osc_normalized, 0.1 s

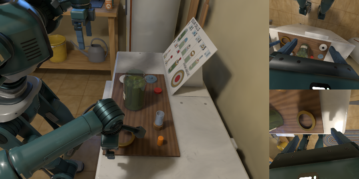R 417 -245 87, -3 35 -93, 4 -93 -36, 110. L 283 59 298, 0 0 -100, 0 100 0, 110. Base. Camera 483 -623 608, 0 78 -63, 100 3 4

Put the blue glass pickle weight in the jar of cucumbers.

[0.021, 0.070, -0.023, -0.062, -0.006, 0.047, -1.00, 0.000, 0.000, 0.000, 0.000, 0.000, 0.000, -1.00, 0.000, 0.000, 0.000]
